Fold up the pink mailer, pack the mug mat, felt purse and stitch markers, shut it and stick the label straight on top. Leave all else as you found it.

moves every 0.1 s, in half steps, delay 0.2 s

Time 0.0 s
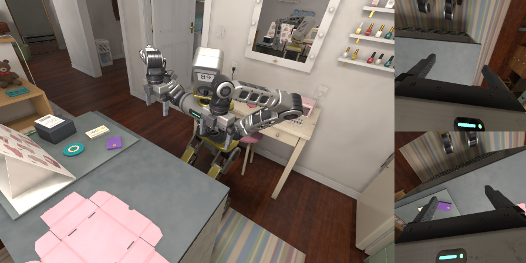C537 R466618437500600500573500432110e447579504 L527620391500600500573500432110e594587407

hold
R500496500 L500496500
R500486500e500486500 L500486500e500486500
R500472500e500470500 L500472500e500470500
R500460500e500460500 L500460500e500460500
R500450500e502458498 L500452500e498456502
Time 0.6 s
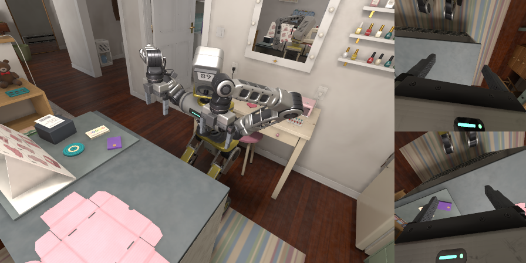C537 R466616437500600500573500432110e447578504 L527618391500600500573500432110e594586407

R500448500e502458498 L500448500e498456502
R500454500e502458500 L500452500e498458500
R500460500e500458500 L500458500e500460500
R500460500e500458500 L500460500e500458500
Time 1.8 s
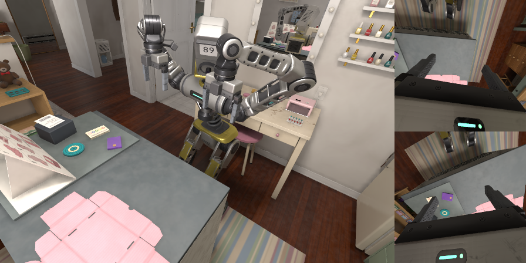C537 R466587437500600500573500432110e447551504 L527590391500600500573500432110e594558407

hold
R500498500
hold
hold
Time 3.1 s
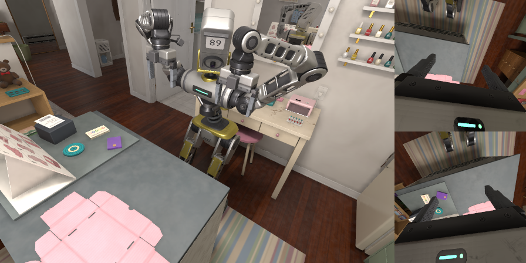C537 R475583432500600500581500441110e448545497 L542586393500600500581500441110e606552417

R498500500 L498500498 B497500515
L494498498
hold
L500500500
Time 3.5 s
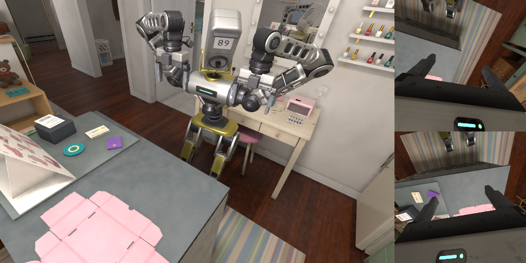C537 R484583428500600500587500450110e450545490 L554586397500600500587500450110e616552428

hold
hold
hold
hold
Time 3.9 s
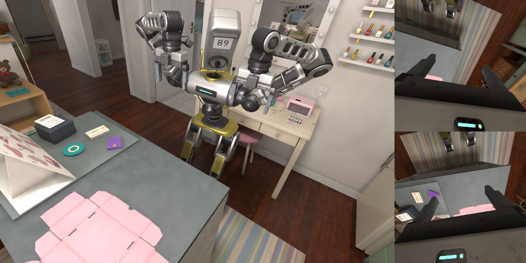C537 R484583428500600500586500450110e450545490 L554586397500600500586500450110e615552428

L502500498500498502500
L504500494500492504500
L508500490500484508500
L511500484503476514500
L515500477505468518500
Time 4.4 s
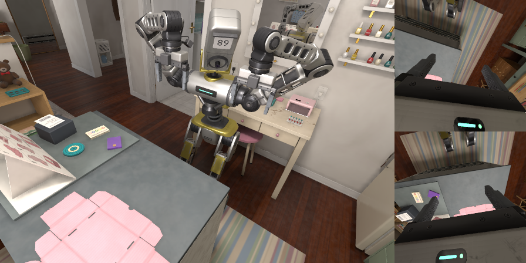C537 R484583428500600500586500450110e450545490 L554586397499600500588501452110e616553428

L519502473507460522500
L521504467507454526500
L523508463511448530500
L526510457517442533500
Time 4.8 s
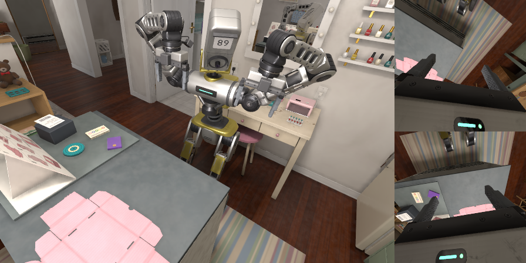C537 R484583428500600500586500450110e450545490 L557586392486599502595514474110e622557428

L526514453521436535500
L526520449527434537500
L524526445536432539500
L518534443542432540500
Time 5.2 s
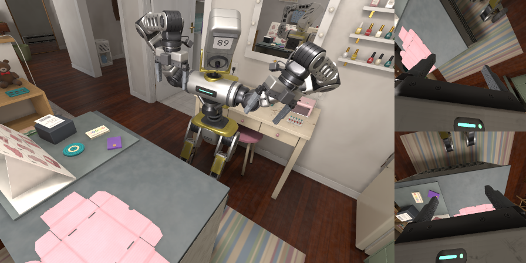C537 R484583428500600500586500450110e450545490 L562588383462592502591537518110e631568427

L510540442550432542500
L502548440556434542500
L494556436562436540500
L481566433567440535500e501592468
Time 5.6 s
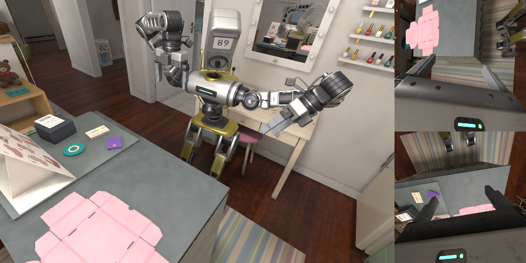C537 R484583428500600500586500450110e450545490 L566595371435576501555546570110e639585424

L469580431571446529500e486600460
L455594430569450521500e474598451
L443606428564454512500e460590450
L427610433558458500500e444578442
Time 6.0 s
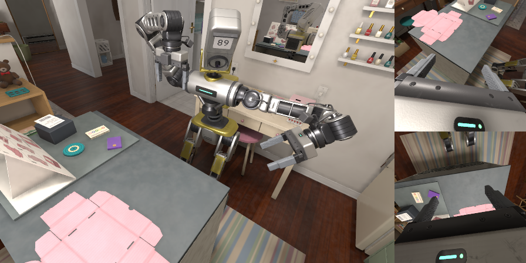C537 R484583428500600500586500450110e450545490 L563609357417555500507511599110e639605417

L414616437552462490500e434566443
L404614444541466482500
L396604452531468477500
L390590458523470471500
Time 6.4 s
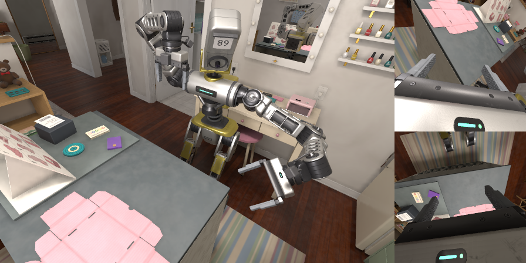C537 R484583428500600500586500450110e450545490 L547633343416554498476467591110e627623405

L389572464515472469500e404510450
L391552470505474472500e406496456
L395534474497474472500e406488462
L399518476489476474500e407482468
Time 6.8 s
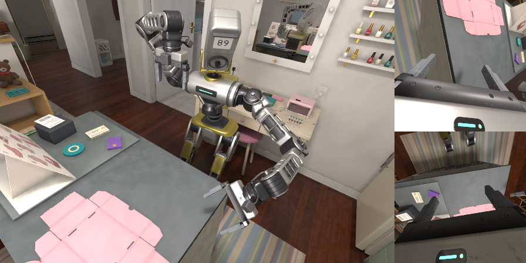C537 R484583428500600500586500450110e450545490 L524653334429570493451458576110e607629393

L405502478483478479500e411474473
L415490479479480483500e419470481
L423478481477482485500e423468487
L431470483476484489500e432466491
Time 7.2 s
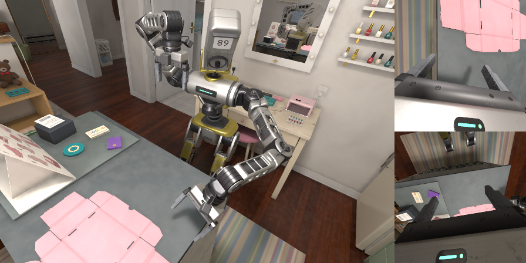C537 R483583428500600500586500450110e450545490 L501658329445580478432473568110e587626386

L439466486476486493500e440470494
L447466488478488495500e450474500
L456468492480492497500e460476502
L466472495484494499500e470478501
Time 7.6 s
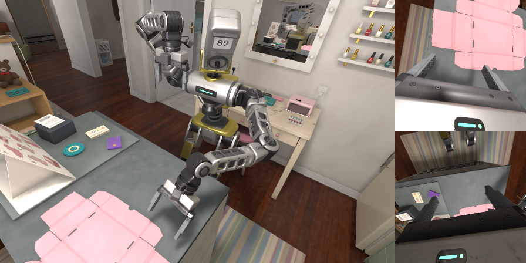C537 R483583428500600500586500450110e450545490 L486652325456579458423490563110e572619384

L476478497488496498500
L486486499492496500500
L494494498
hold
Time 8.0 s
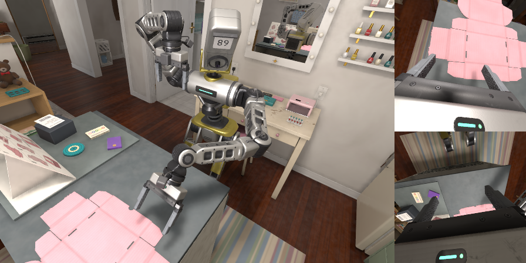C537 R484583428500600500586500450110e450545490 L478646324460574446419499559110e565614384

hold
hold
hold
R498502496500502500500
R496504490498508500500
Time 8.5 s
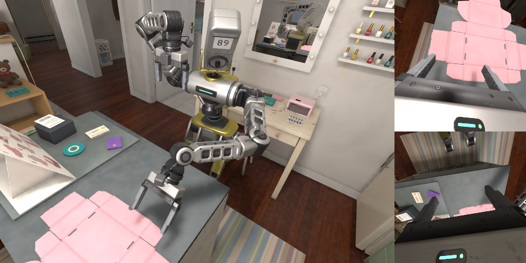C537 R484583428500600500586500450110e450545490 L477645324460573445419500558110e564614384

R493506482496514500500e494506492
R489508474494520500500e489512486
R483512465492528498500e485514483
R480516457488536498500e483516481
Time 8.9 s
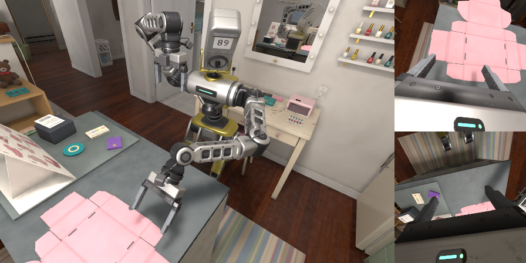C537 R483584426500600498583499444110e449545489 L477645324460573445419500558110e564614384

R478520449486542499500e483520477
R474522443486546497500e481526473
R468526437484552495500e479528471
R463530431482558493500e477532471
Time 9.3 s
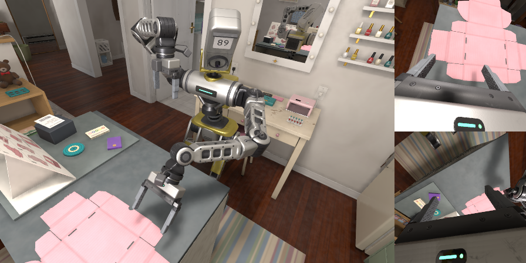C537 R478588416499599489564492423110e446549485 L477645324460573445419500558110e564614384

R461532427482562489500e477536469
R459534426479564487500e477540467
R455538424479568485500e477544469
R451542424477572483500e475548469
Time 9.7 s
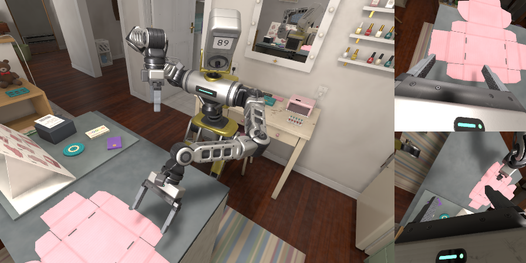C537 R470594401499597477524478406110e441556478 L477645324460573445419500558110e564614384

R447546424477572481500e475550469
R445548426477572479500e477552471
R443550430477574477500e479554473
R443554434475572475500e479558477
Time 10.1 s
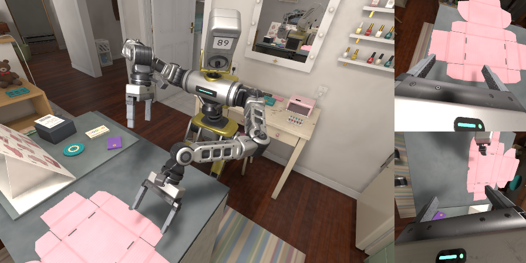C537 R459604384495593463471464412110e436566471 L477645324460573445419500558110e564614384

R442556438475570475500e481558481
R442558444475568473500e481560481
R444556450475566473500e483558485
R446558456477562475500e487556486
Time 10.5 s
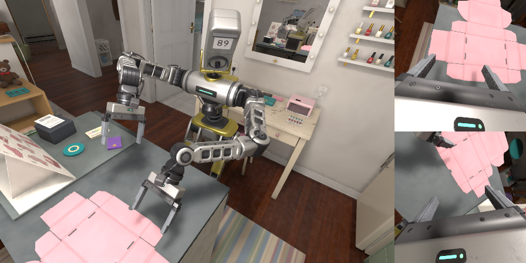C537 R447616370489587451425461447110e432578466 L477645324460573445419500558110e564614384

R448558462477556475500e488554490
R453556468477552475500e490552490
R453554476479548477500e490548496
R457550480481542479500e494542494
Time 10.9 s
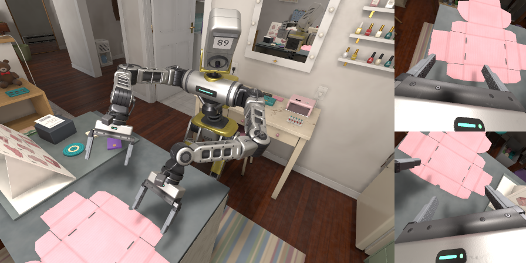C537 R435628361482580443404473492110e429590462 L477645324460573445419500558110e564614384

R463546483483538481500e496540496
R470542489485532483500e496534496
R474538493487528486500e496528500
R478530493490522490500e498526502
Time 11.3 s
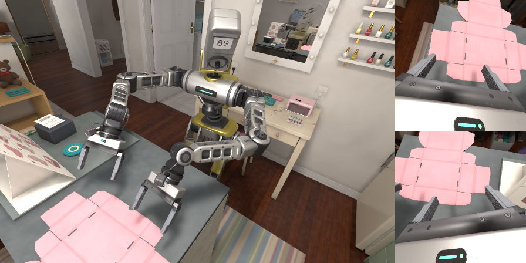C537 R427639357476576440404489524110e428600461 L477645324460573445419500558110e564614384

R484522495492516492500
R490516496494510494500
R494506500496506496500
hold
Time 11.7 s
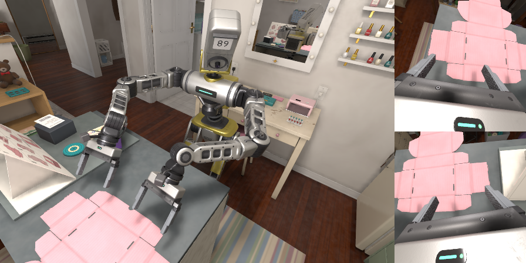C537 R422645356473573438408499539110e427606461 L477645324460573445419500558110e564615384

hold
R500504498 L500504500
R498520492 L496518494
R496534488 L494532488
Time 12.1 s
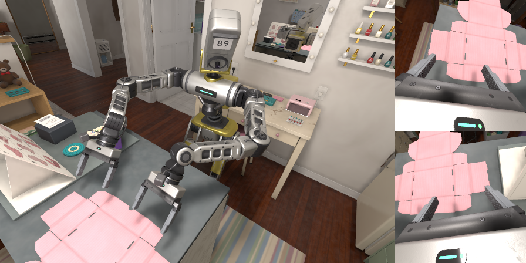C537 R422645356472573437409500541110e427606462 L477645324460573445419500558110e564614384

R494528490 L494528490
hold
R500500500
hold
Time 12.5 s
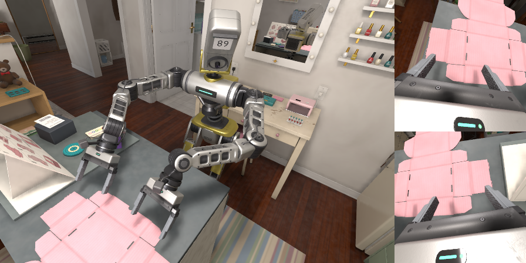C537 R421651354472573438409500541110e428609460 L476650322460573445419500558110e562616385

hold
hold
R496524490500500500460 L496524488500500500460
R491548478500500500460 L491548476500502500460
R489560472500500500460 L487562472500502500460
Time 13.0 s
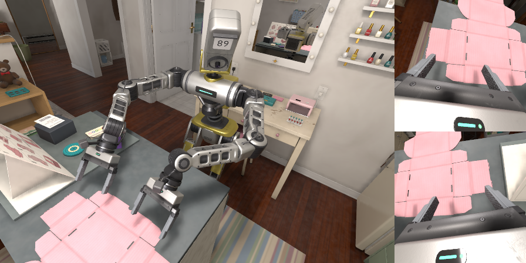C537 R421651354472573437409500540109e428609460 L476650322460573445419500558110e562617385

R489554474500500500460 L489556474500500500460
R491544484500502500460 L491544484500500500460
R496534490500502500470 L496534490500500500460
R498528496 L498528496
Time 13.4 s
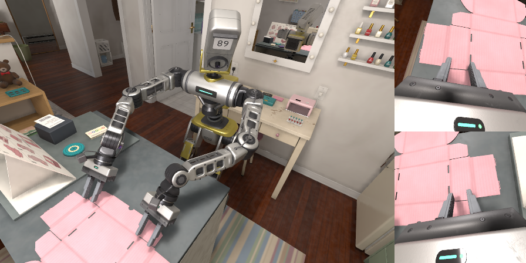C537 R419663349473573438409500541019e434615455 L474663317460573445419500559030e556621387

R500524498 L498524498
L500514500
R500506500
hold
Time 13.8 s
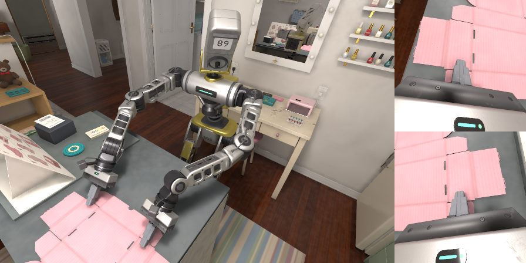C537 R418668348472573438409500541000e438618453 L473668316460573445419500559000e554624388

hold
B498500501
B493500502
L502504500 B489500503
hold
